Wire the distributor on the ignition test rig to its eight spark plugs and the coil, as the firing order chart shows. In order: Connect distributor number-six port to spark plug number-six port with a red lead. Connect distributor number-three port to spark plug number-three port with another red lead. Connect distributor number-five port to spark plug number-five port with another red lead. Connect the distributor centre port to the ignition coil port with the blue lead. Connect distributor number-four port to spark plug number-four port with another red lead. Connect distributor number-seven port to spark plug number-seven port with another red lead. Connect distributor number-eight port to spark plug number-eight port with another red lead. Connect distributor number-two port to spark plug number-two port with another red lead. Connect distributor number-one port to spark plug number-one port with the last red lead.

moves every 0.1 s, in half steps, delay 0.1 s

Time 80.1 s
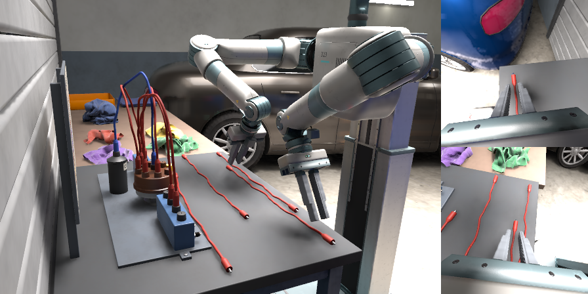C516 R514608562476584549590500544022e485508586 L566608450524584451410500456022e577508416

hold
L501500502
hold
R501500502
R498504510 L504502494
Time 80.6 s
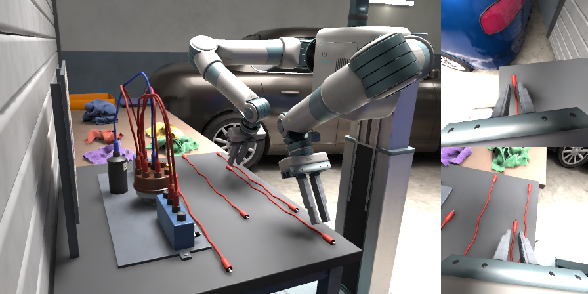C516 R514609562476584549590500544022e484509586 L566609450524584451410500456022e577509415

R491508521 L509506485
R484514535500502500500 L515514474
R482518544 L519518466
R483524542503504501500 L517522467e538520478
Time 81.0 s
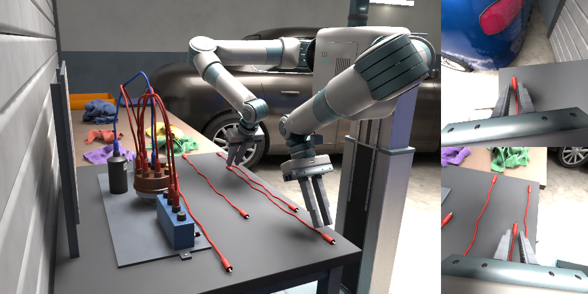C516 R513610565477584549590500543022e484509589 L568611447524584451410500456022e579510414

R487526536 L515524472e539534479
R492526523 L510524483e531540485
R496522512 L505522491e513528495
R500518504 L501518497e502516499
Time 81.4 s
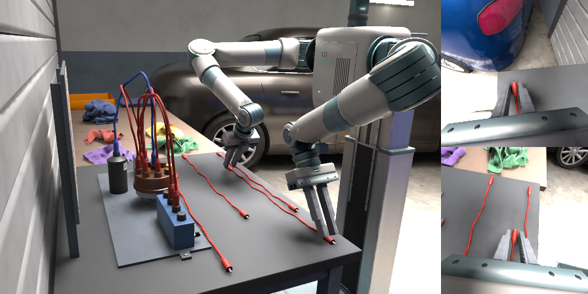C516 R510615570477584550591500542022e483512593 L570615443524584451410500456022e585514411

R501512502 L501512502e498510501
hold
hold
hold
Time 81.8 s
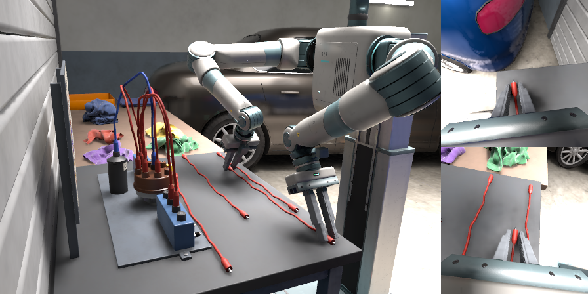C516 R510617571477583550591500542022e483514593 L570617442524584451410500456022e586516410

hold
hold
R501500502497500499478 L501500502500500500478
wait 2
R501500502500500500500
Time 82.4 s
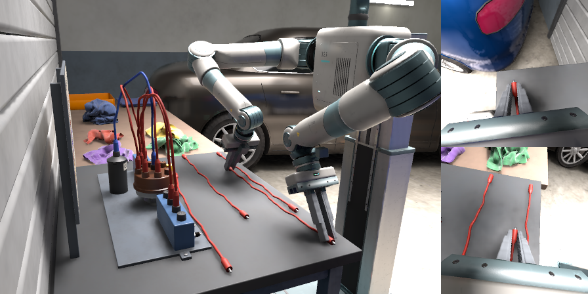C516 R510617571477584549591500542014e483514594 L570617442524584451410500456014e586516411

hold
hold
R496486500 L496484500
R490470498498502501500 L486468497501500502500
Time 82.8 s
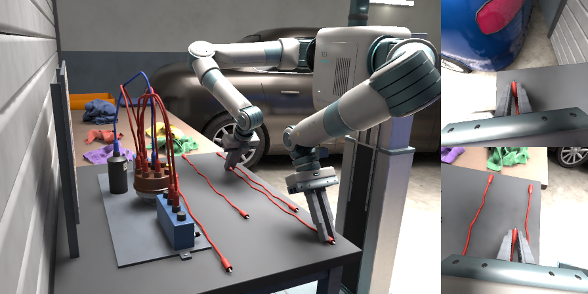C516 R510617571477584550591500542014e483514593 L570617442524584451410500456014e586516411

R486452493488508503500 L477448497505492511500
R484442487476514505500 L470436500509484522500
R480436484466520507500e490438576 L465430504513476531500
R476434484462522507500 L460428503513472538500
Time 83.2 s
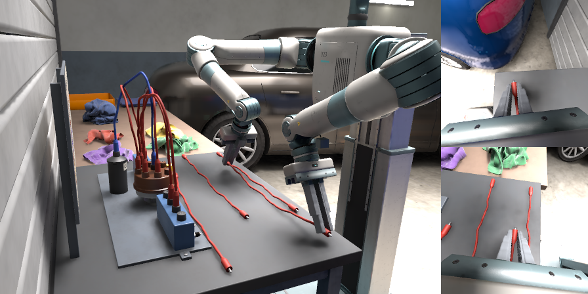C516 R508610569478587544593504538014e482509597 L566609442520587455412495452014e589512409

R472436484460524508500 L454432504514472540500
R467438483460524508500 L451436503515470541500
R463442483458524509500 L445442503515470541500
R460444482458524509500 L444448506517470541500
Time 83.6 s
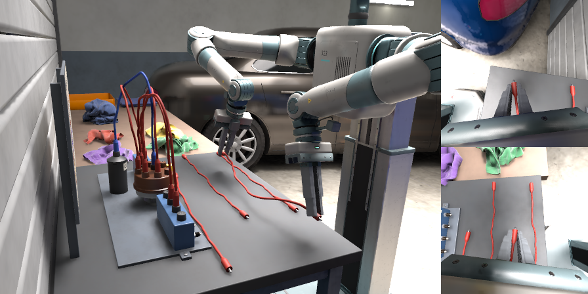C516 R503600566479594527596515523014e481500612 L559599442507593464424481438014e601505404

R457446481459524511500 L441454509516472539500
R454450478459524511500 L438460513514472540500
R453452474459524511500 L433468517514472540500
R450456469458524509500 L431474522515470541500
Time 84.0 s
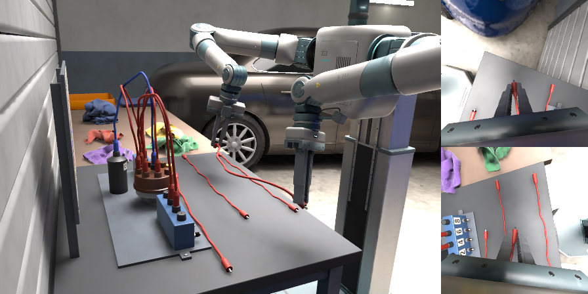C516 R497592563477597511597522508014e482495628 L550592443494595471438473426014e609503402

R452460462458524509500 L430480529517470541500e504508498
R453464455458524509500e512508549 L427480537517470541500e491510504
R456466445458524509500 L421482546515472541500e471514508
R457466438458524509500 L418480553515472541500e459518511
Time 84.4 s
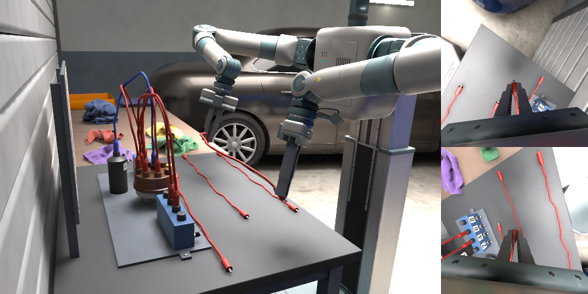C516 R488585556472596490596526486014e484496640 L537589447474594477461468414014e610504402

R460468430458524509500 L415482561515472541500e445520514
R461470427458524509500 L414482564517472541500
R464470424459524511500 L413480566517472541500
R464470424459524511500 L413480566517472541500
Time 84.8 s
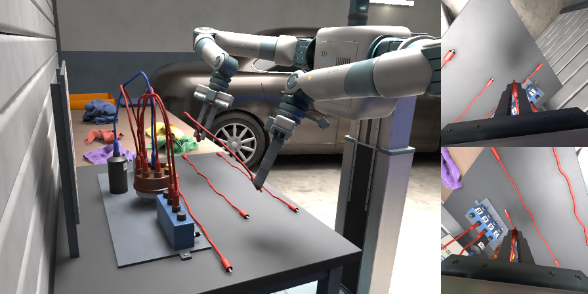C516 R481580544466590473591525468014e484498642 L523586456457588478483469407014e602507404

R464472424459524511500 L413480566515472541500
R461474427458524509500 L413478562515470541500
R459478433458522509500 L416480554515470541500e428548536
R455482439458522509500 L418482547517470541500e434548538
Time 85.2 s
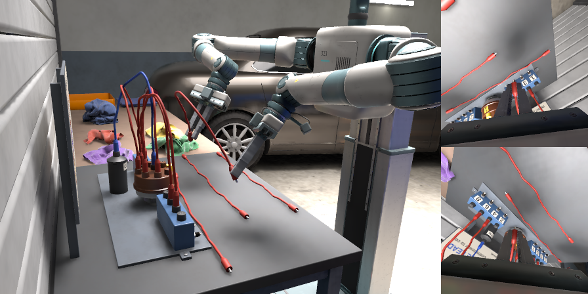C516 R475576532457580459584520450014e483504640 L509583466442579477505475403014e590514408

R453484444457524511500 L418484536515472541500e442550537
R450488447457524511500 L417486530515472541500e448558537
R448492448457524511500 L417492519515472541500e453560539
R446498447461522510500 L415498509514472540500e459560537
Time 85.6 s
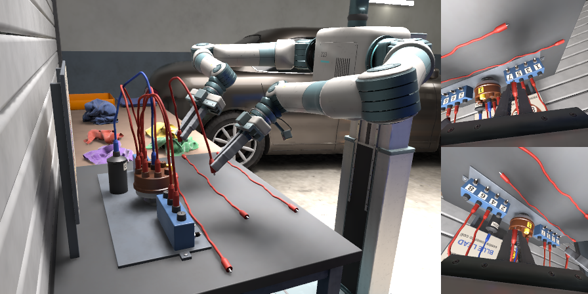C516 R467574522447567448576511436014e483514639 L495581471430566473525487404014e580522414

R439508441466518507500 L406504493512478534500e466550533
R433514437476514505500e499552455 L398514479508484525500e471540529
R430522436486508504500e496536448 L396522467506490515500e479526522
R435526438493504503500e494524444 L403528464503496507500e482516518
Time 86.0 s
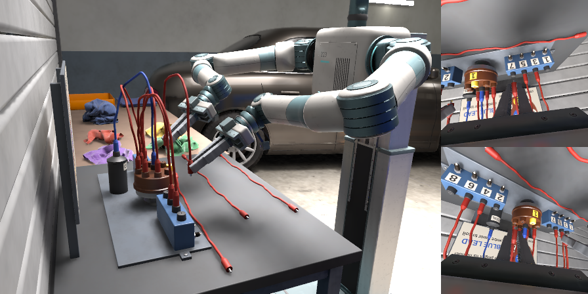C516 R457576513440556443569501428014e483525635 L479582470423555467538498408014e574530420

R450526452 L427528470e485512515
R465522467 L450524479e488508512
R482514483 L474516489
R493506494
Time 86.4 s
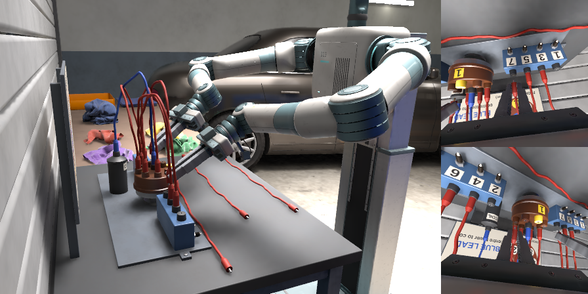C516 R449580505438554443568500427014e482528627 L467587465423554467540500408014e571532422

hold
hold
hold
R501504502 L502504499
R501508502 L502508499
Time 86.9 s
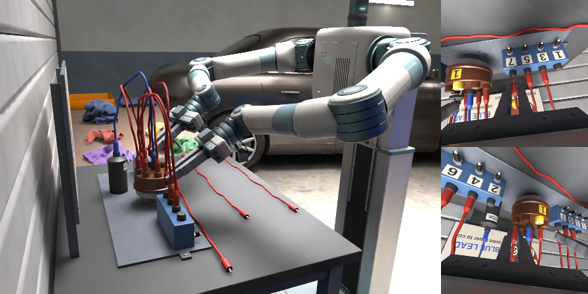C516 R448581504438554442568500427014e482529626 L466588465422554467539500408014e571533423

R501514502 L502512499
R503514501 L503514501
R503514501 L503514501
R503516501 L503518503
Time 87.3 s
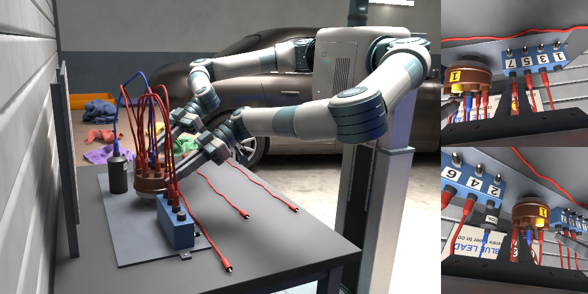C516 R448583504438554443568500427014e483530626 L466590465423554467539500408014e571534423

R503526501502500499500 L503526503501500497500
R505538502503500497500 L505538502
R503554503506500493500 L505552502503500492500
R503560503507500491500e502516488 L504564500504500490500e499518507
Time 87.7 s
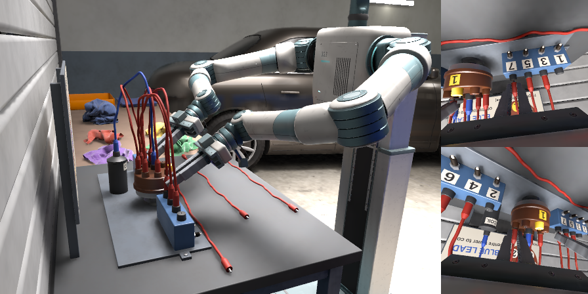C516 R448585504438553442568500427014e483532626 L466591465422553467539500408014e571536423

R503556503e501510487 L504564500
R503552503 L504560500
R503538503506500493500 L504536500504500488500
R501520502504500494500 L503518501502502490500
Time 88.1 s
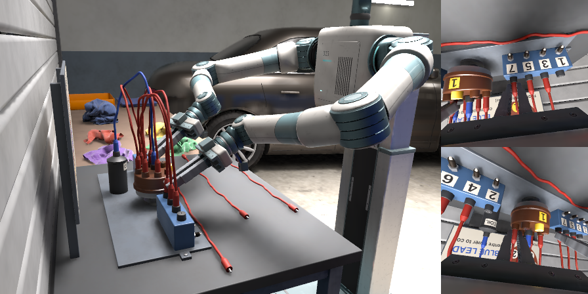C516 R448586504438552442568500427014e483533625 L466593465421551466540501408014e571537424

R501508502505500496500 L502506499
R500500500503500497500 L502498499501500493500
R500498500 L502496499
L502494499500500500500
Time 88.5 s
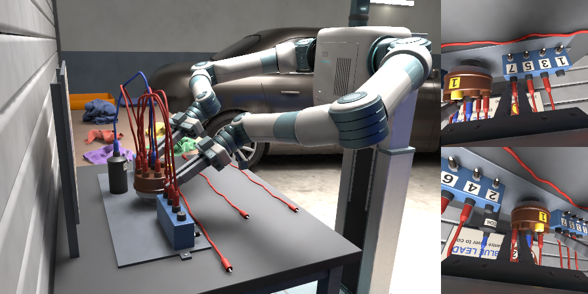C516 R448586504438553442568500427014e483533626 L466593465422553467539500408014e571537423

hold
hold
hold
R501496502501500502510 L503494501498500501510
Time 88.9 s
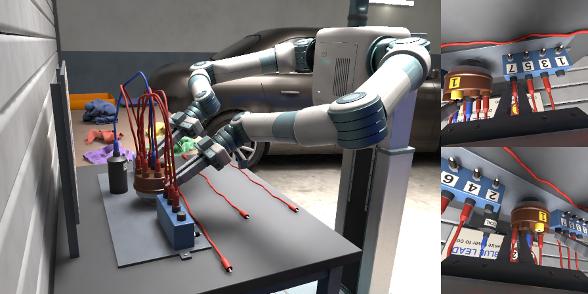C516 R448586504439554443568500427014e483533626 L466593465423554467539500408014e571536423

R501496502501500502508 L503494501498500501508
hold
R503498501 L503500501500500500500
R504498500 L505500502
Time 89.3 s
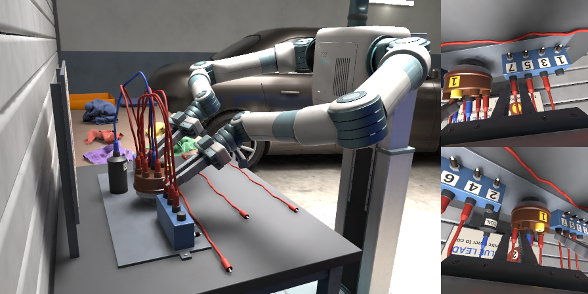C516 R448585504438554443568500427022e483532626 L466592465422554467539500408022e571536423

R509492507 L516492506
R519486514e498486512 L529480512499500498500e503488492
R525478524506496498500e495470515 L543472515495508489500e505468487
R530476526513492495500 L551468513492516480500e507444480
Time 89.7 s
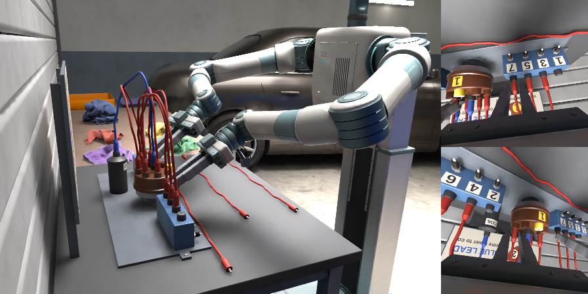C516 R450584505438554443568500427022e483532627 L469591466423554467539500408022e572536423

R532478530525486492500 L556470509487524469500e512434476
R532480530532484489500 L558474504485526465500e513426475
R533482532538480488500 L559480495484528461500
R533486532540480486500 L558488484484528461500
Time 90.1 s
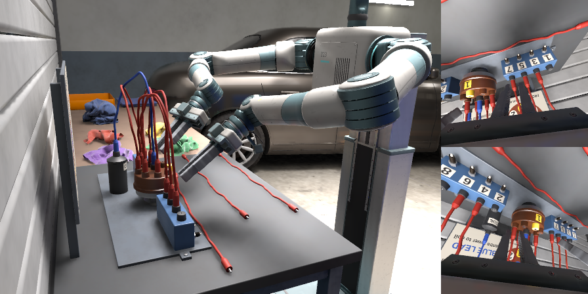C516 R454581510445563446573507432022e482523629 L477586467428564472526488404022e574526419

R533492534540480486500 L557494476485530459500
R533496534540480486500 L555498471485530459500
R534502536540480488500 L551504466485530459500
R532506535540478488500 L547508461484528461500
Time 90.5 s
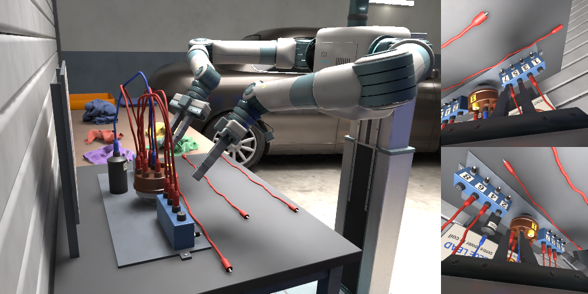C516 R459580515455578456581515444022e481509628 L486586463440577477506476403022e578515415

R531512537540478488500 L545510457484528461500
R530514535540480486500 L543512456484528461500
R527518534540480486500 L540512455484528461500
R525520533540480488500e500468452 L541514457485530459500e498464505
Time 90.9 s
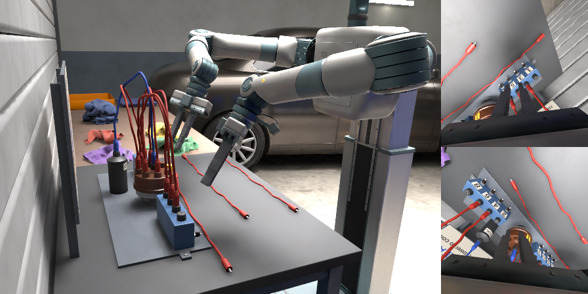C516 R464582521465589470588521458022e481501624 L493587457454586479485469406022e581508413

R526524532540480488500 L540514455484530461500e497468503
R525524533540480488500 L542514455483530459500e490468508
R524526531540480488500 L543514456484528461500
R520528533540480488500 L540514455484528461500
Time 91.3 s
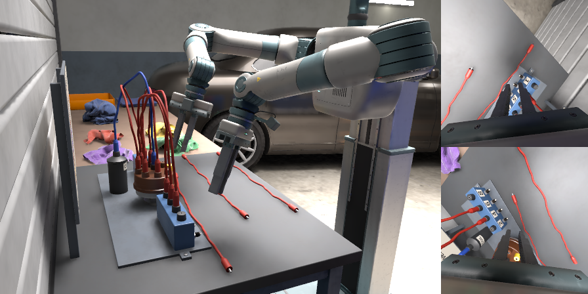C516 R467586526474596487594522473022e481496617 L499590449471593477462467414022e582502413

R517530530540480488500 L538516456484528461500
R515530531540480488500 L537516454483530459500
R512534530540480488500 L535518453483530459500
R510534528538478487500 L529520451483528459500
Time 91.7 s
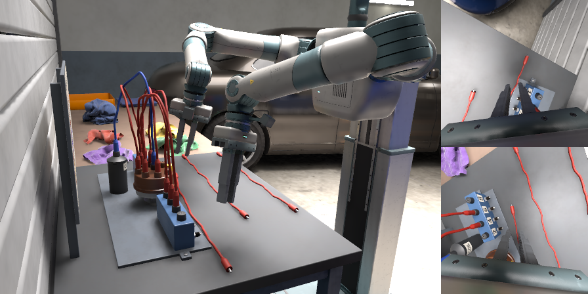C516 R470591531480598506597520489022e482496608 L506593442487595473442470424022e580500414

R507536527538478487500 L523524451484528461500
R503538527538480488500 L517528452484528461500
R497538525540480488500 L508532451484530461500
R491538521540480488500e515534416 L500534452482530462500
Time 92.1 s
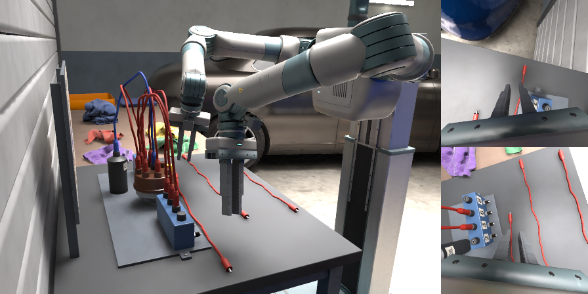C516 R470597535485596525599514504022e482499598 L509597434504594465425480437022e575500417

R486538519540480488500 L490534454482530462500
R483536516538480488500 L485534459482528462500
R479532513535482490500 L478532463485526465500e433528558
R479528511529484492500 L476530469489522472500
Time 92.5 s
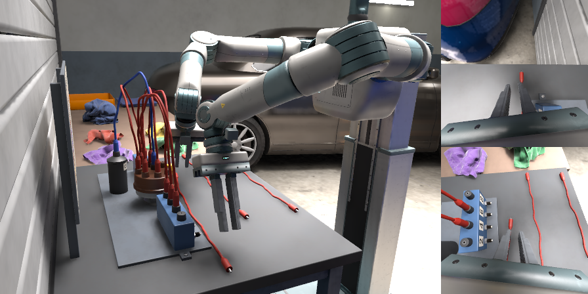C516 R468604538488589545598505517022e485505585 L508603426517588456413493452022e566504423

R480524508 L476526473491514482500
R482522508510494498500 L480522478494508492500
L486514486
hold
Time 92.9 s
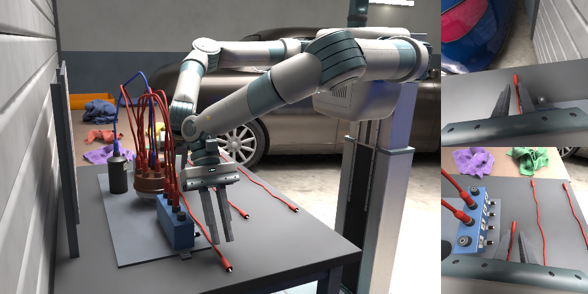C516 R464608539488584553597499523022e488511577 L504608421523584450409500459022e559508430

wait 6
L501496502
hold
hold
R499504513 L505502496
R497510523 L509508485500502500500
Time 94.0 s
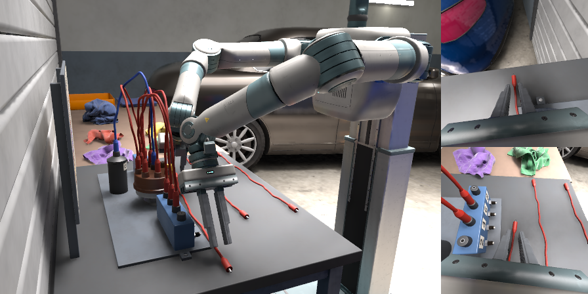C516 R464608539488584553597499523022e488512577 L503609421522584450409500459022e558509431

R494518537 L515514472500504500500
R491522545498500501500 L518518465
R491524545 L517522467500504500500
R494526537e494512522 L515524472500504500500
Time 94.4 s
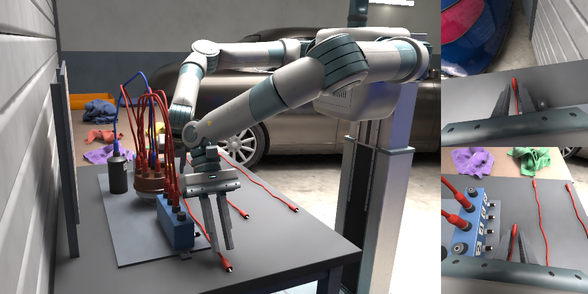C516 R463611543487584553597500523022e486513580 L504611417522584450408500461022e560510429

R497524523 L508524484e511536491
R499522513 L505522491e508540494
R502518506 L504518498
R501512502 L503510501
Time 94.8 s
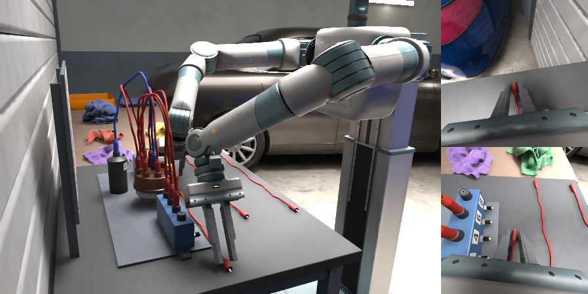C516 R461615548487584553597500523022e485514584 L506615414521584450407500462022e562514427

R503508501
L502500504
hold
hold
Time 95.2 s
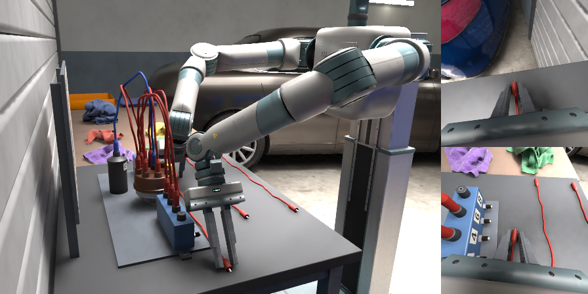C516 R462617548487584553597500523022e486515583 L506617413521584450407500462022e563516426

hold
R501502502500502500478 L501498502500500500478
hold
hold
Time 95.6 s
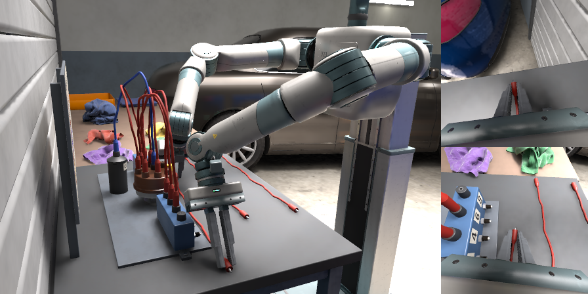C516 R462617547487584553597500523014e486515583 L506617413521584450407500462014e563516426

R502502504498500501500
hold
hold
hold
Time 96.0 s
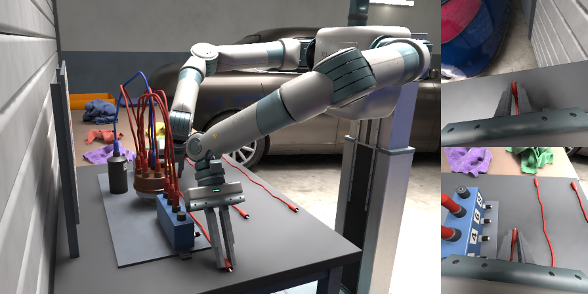C516 R462617547487584553597500523014e486515583 L506617413521584450407500462014e562516427

R503490507 L508482508
R505480513498500501500 L516466517501500502500
R509466518489506505500 L523446529507492512500
R513454516477512507500 L528434542514484522500
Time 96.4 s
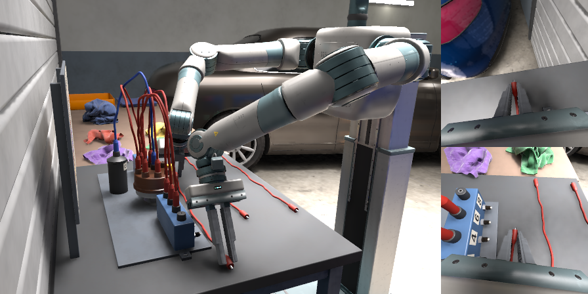C516 R462615548487584552597501523014e485514584 L507614415520584450407500462014e563515426

R514450518465518510500 L531428548519476531500
R513446521460522512500e481446610 L528426553521474535500e574454448
R508448525457522511500e487448620 L523428555522472537500e571460451
R507448527457522511500 L516430558524472538500e567464459
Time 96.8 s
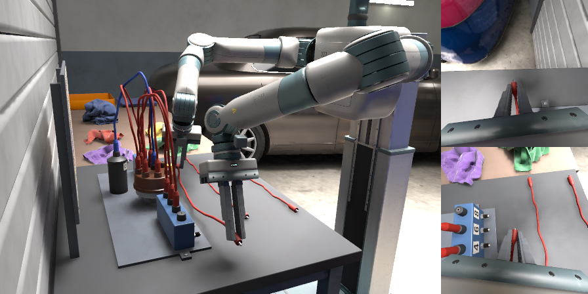C516 R464608551486592538599510513014e482506598 L511603422510591460414488451014e574507418

R504448531457522511500 L509436563524472538500
R500448532458522513500 L502440568524474538500
R499448533458522513500 L493446572524474538500
R495450535458522513500 L486452575524472538500
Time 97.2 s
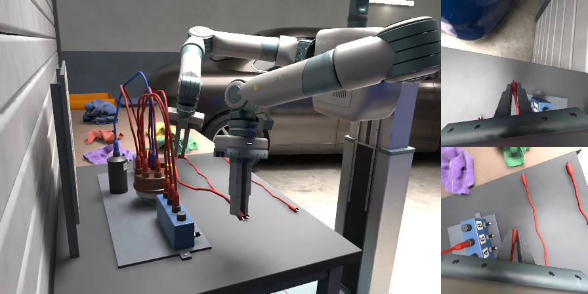C516 R464600556483597517598518497014e481499619 L513593432495596472426478437014e585502411

R492452534458522513500 L478460578524472538500
R487454531458522513500e526496621 L474466582524472538500
R484456530459522511500e530502615 L468470585523474540500
R482458529458522513500e535504611 L465472588523474540500
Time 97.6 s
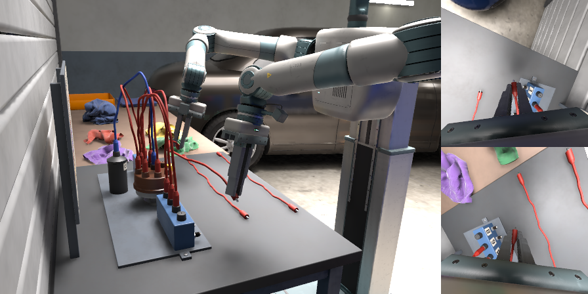C516 R462592561477597497596522480014e484497640 L509587444478596482442473423014e590502408

R477462529458520513500e540516611 L465474588523474540500
R473466529458520513500 L465472588524472538500
R468468528458520513500 L464472586525472539500
R463470526458522513500 L465474584525472539500
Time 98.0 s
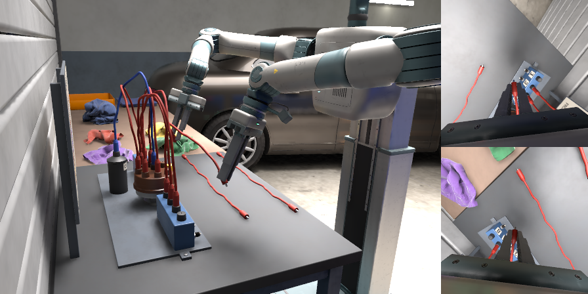C516 R458586565469592477591522464014e490498659 L503583458460591489461472412014e591504408

R458472524458522513500 L466472581523474540500
R454476519458522513500 L468472578523474540500
R450480510458522513500 L469472576523474540500e470546517
R447488502459522515500 L466472575525472539500e463552522
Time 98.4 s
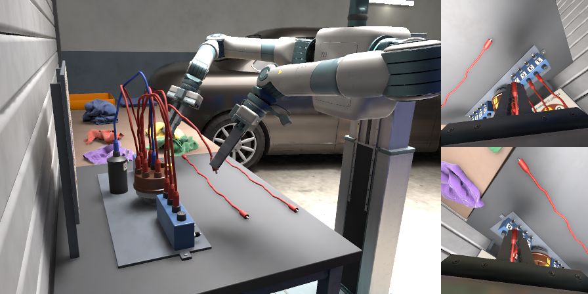C516 R451582569459583461584517449014e497504674 L497579471442581492481477405014e588511409

R448492489457522516500 L464474575525472539500e454556530
R451500481457522516500 L460476575525472539500e446564537
R455502471457522516500 L452480572523474540500
R459506465459520515500 L443484567522474538500
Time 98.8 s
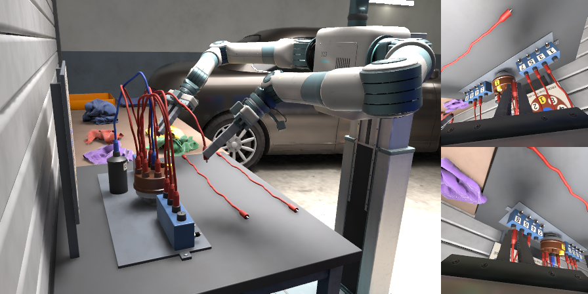C516 R442582567448568449576510435014e501511680 L490575483427568492500488401014e581519414

R457510459466518512500 L424494551519478531500
R453516455473512509500 L405506533514484524500e446554553
R452520453 L395520513509490516500e456536544
R456522456493504503500 L398530499
